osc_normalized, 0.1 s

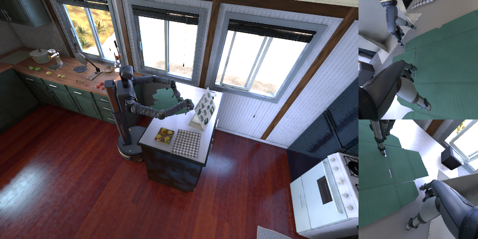R 693 -242 22, -9 -8 -99, 71 69 -12, 71, tips 15 -12 123, 15 104 124, 6 44 74, -10 40 66, -21 39 60. L 598 -15 27, -6 11 -99, -51 85 12, 71, tips 15 12 123, 15 -105 124, 6 -44 74, -10 -40 66, -21 -39 60. Base. Camera 194 -1512 1327, 20 65 -73, 97 -25 4

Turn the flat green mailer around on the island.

[-0.005, -0.004, -0.015, 0.000, 0.000, 0.000, -0.49, 0.000, 0.000, 0.000, 0.000, 0.000, 0.000, 0.000, 0.000, 0.000, 0.000, 0.000, 0.000, 0.000, 0.000, 0.000, 0.000, 0.001, -0.023, 0.000, 0.000, 0.000, -0.49, 0.000, 0.000, 0.000, 0.000, 0.000, 0.000, 0.000, 0.000, 0.000, 0.000, 0.000, 0.000, 0.000, 0.000, 0.000, 0.000, 0.000, 0.000]
